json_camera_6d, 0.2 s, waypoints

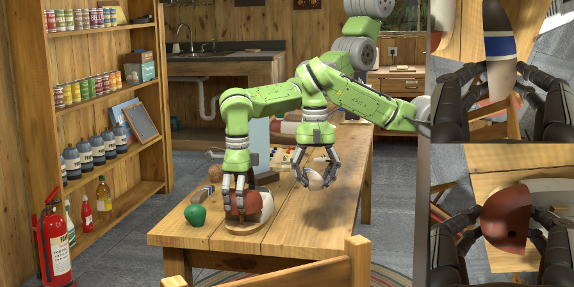R 63 154 1483, 4 97 23, 34 -23 91, 54, tips 19 -35 146, 18 35 146, -18 35 146, -18 -35 146. L 245 88 1411, 4 97 23, 100 -3 -8, 35, tips 19 26 146, 18 -25 146, -18 -24 145, -18 25 146. Base. Camera 1375, -4 -97 -23
{"right": {"position": [0.063, 0.154, 1.483], "rotation": [-0.941, -0.037, 0.336, 0.336, -0.232, 0.913], "gripper": 0.054, "thumb": [0.019, -0.035, 0.146], "index": [0.018, 0.035, 0.146], "middle": [-0.018, 0.035, 0.146], "ring": [-0.018, -0.035, 0.146]}, "left": {"position": [0.245, 0.088, 1.411], "rotation": [0.069, -0.235, 0.969, 0.997, -0.026, -0.078], "gripper": 0.035, "thumb": [0.019, 0.026, 0.146], "index": [0.018, -0.025, 0.146], "middle": [-0.018, -0.024, 0.145], "ring": [-0.018, 0.025, 0.146]}, "base": [0.000, 0.000, 0.000]}

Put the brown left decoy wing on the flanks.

{"right": {"position": [0.063, 0.156, 1.483], "rotation": [-0.941, -0.037, 0.336, 0.336, -0.229, 0.914], "gripper": 0.067, "thumb": [0.019, -0.041, 0.146], "index": [0.018, 0.042, 0.146], "middle": [-0.018, 0.041, 0.146], "ring": [-0.018, -0.041, 0.146]}, "left": {"position": [0.245, 0.089, 1.411], "rotation": [0.071, -0.231, 0.970, 0.996, -0.026, -0.079], "gripper": 0.020, "thumb": [0.019, 0.005, 0.138], "index": [0.019, 0.004, 0.134], "middle": [-0.017, 0.003, 0.135], "ring": [-0.017, -0.001, 0.137]}, "base": [0.000, 0.000, 0.000]}
